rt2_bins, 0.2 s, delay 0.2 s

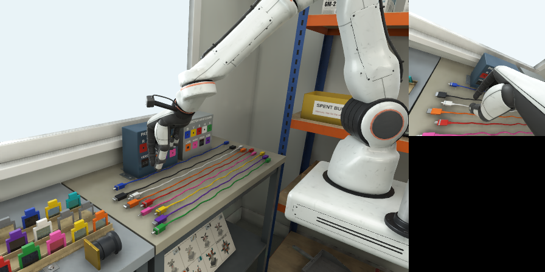R 568 257 96, 4 12 -99, 93 -36 0, 4, tips 22 48 176, 22 84 178, 9 62 106, -14 57 94, -31 55 85. Base. Camera 6 783 427, 56 -77 -30, -79 -61 6

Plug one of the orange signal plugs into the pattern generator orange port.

0 124 146 120 127 128 151 247 128 128 128 128 128 128 128 128 128 128 128 128 128 128 128 128 128 128
